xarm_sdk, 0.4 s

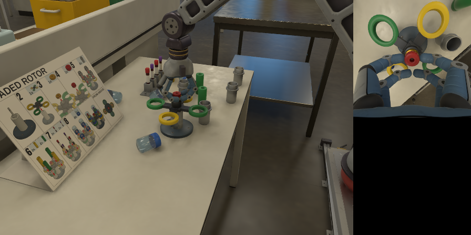R 868 -156 131, 1 0 -100, -82 -57 0, 28, tips 18 -22 131, 18 23 131, -18 9 130, -18 -9 130. Base. Camera 598 687 601, 26 -81 -52, -95 -31 0
arm.set_servo_cartesian([867.6, -156.4, 131.4, -179.8, -0.5, -55.1])
arm.set_gripper_position(190)
arm.move_thumb(18.4, -21.7, 131.2)
arm.move_index(18.4, 22.5, 130.8)
arm.move_middle(-18.4, 9.2, 130.2)
arm.move_ring(-18.4, -8.9, 130.3)
base.move(0.0, 0.0, 0.0)

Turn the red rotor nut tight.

arm.set_servo_cartesian([859.8, -170.0, 131.2, -179.9, -0.5, -1.6])
arm.set_gripper_position(271)
arm.move_thumb(18.4, -26.2, 130.4)
arm.move_index(18.4, 29.5, 130.1)
arm.move_middle(-18.4, 24.0, 130.2)
arm.move_ring(-18.4, -25.2, 130.3)
base.move(0.0, 0.1, 0.0)
